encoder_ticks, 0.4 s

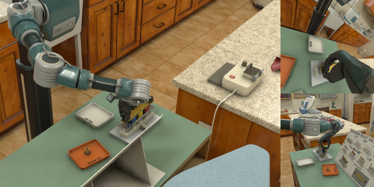R joints 84 30 -97 66 124 -92 -110, 538 -98 961, 0 -1 -100, -81 59 0, 18, tips 14 30 124, 24 63 125, 6 64 126, -10 40 60, -21 40 54. Torso joints 753. Base. Camera 1312 -1154 2045, -45 67 -59, 81 59 5
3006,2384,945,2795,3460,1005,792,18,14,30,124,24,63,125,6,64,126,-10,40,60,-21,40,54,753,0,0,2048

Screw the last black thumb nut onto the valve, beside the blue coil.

3039,2578,894,3066,3419,1434,1367,3,17,43,120,23,57,123,6,55,123,-10,41,57,-21,41,52,750,0,0,2048
